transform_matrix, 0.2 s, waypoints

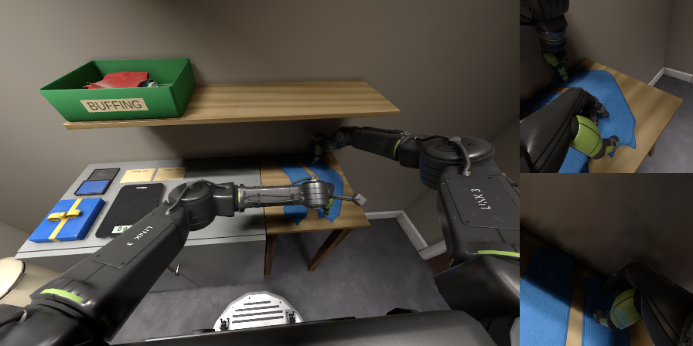R 670 -290 831, -2 21 -98, 100 6 0, 21, tips 15 22 124, 15 72 126, 6 43 74, -10 40 66, -21 39 60. L 410 -279 834, -12 -27 -96, -90 43 -1, 21, tips 15 -22 124, 15 -72 125, 6 -44 74, -10 -40 66, -22 -39 59. Base. Camera 102 -9 1380, 66 -5 -75, -8 -100 0
right matrix: -0.058 0.998 -0.015 0.670 0.976 0.060 0.209 -0.290 0.209 -0.003 -0.978 0.831; gripper: 0.021; thumb: 0.015 0.022 0.124; index: 0.015 0.072 0.126; middle: 0.006 0.043 0.074; ring: -0.010 0.040 0.066; little: -0.021 0.039 0.060
left matrix: -0.416 -0.902 -0.117 0.410 -0.860 0.432 -0.272 -0.279 0.295 -0.012 -0.955 0.834; gripper: 0.021; thumb: 0.015 -0.022 0.124; index: 0.015 -0.072 0.125; middle: 0.006 -0.044 0.074; ring: -0.010 -0.040 0.066; little: -0.022 -0.039 0.059
base: 0.000 0.000 0.000

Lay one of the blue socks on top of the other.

right matrix: -0.057 0.998 -0.008 0.672 0.976 0.058 0.211 -0.292 0.211 0.004 -0.978 0.825; gripper: 0.020; index: 0.015 0.070 0.125; little: -0.021 0.039 0.059
left matrix: -0.416 -0.902 -0.118 0.419 -0.860 0.432 -0.272 -0.284 0.296 -0.012 -0.955 0.828; thumb: 0.015 -0.021 0.124; index: 0.015 -0.071 0.125; middle: 0.006 -0.043 0.073; ring: -0.010 -0.041 0.065; little: -0.021 -0.040 0.058
